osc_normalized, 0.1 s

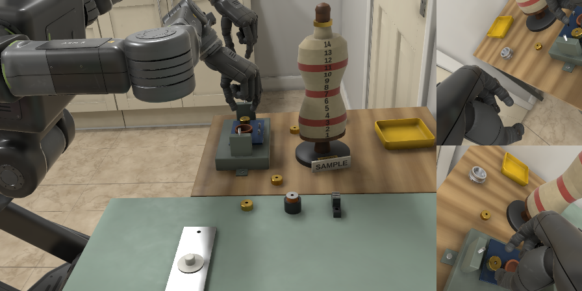R 474 31 88, 0 0 -100, 98 -19 0, 15, tips 15 26 124, 15 68 126, 7 43 74, -10 40 66, -21 39 60. L 457 242 139, 0 0 -100, -86 51 0, 16, tips 15 -25 124, 15 -68 125, 7 -44 74, -10 -40 66, -22 -39 59. Base. Camera 560 -923 518, -14 87 -48, 99 10 -10

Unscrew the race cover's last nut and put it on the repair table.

[-0.001, 0.000, -0.050, 0.000, 0.000, 0.000, 0.68, 0.000, 0.000, 0.000, 0.000, 0.000, 0.000, 0.000, 0.000, 0.000, 0.000, 0.000, 0.000, 0.000, 0.000, 0.000, 0.000, 0.000, 0.000, 0.000, 0.000, 0.000, 0.68, 0.000, 0.000, 0.000, 0.000, 0.000, 0.000, 0.000, 0.000, 0.000, 0.000, 0.000, 0.000, 0.000, 0.000, 0.000, 0.000, 0.000, 0.000]
